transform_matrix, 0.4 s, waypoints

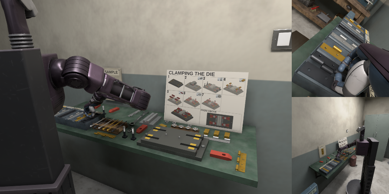R 418 -65 48, -7 12 -99, 53 85 7, 0, tips 15 29 91, 16 46 91, 6 38 53, -8 36 47, -18 35 43. Base. Camera -598 -399 469, 96 -1 -29, -2 -100 -5
matrix: -0.845 0.531 -0.067 0.418 0.521 0.845 0.120 -0.065 0.120 0.066 -0.991 0.048; gripper: 0.000; thumb: 0.015 0.029 0.091; index: 0.016 0.046 0.091; middle: 0.006 0.038 0.053; ring: -0.008 0.036 0.047; little: -0.018 0.035 0.043
base: 0.000 0.000 0.000

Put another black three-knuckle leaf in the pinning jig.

matrix: -0.845 0.531 -0.068 0.418 0.521 0.845 0.119 -0.065 0.121 0.065 -0.991 0.045; thumb: 0.015 0.034 0.089; index: 0.017 0.041 0.088; ring: -0.009 0.036 0.046
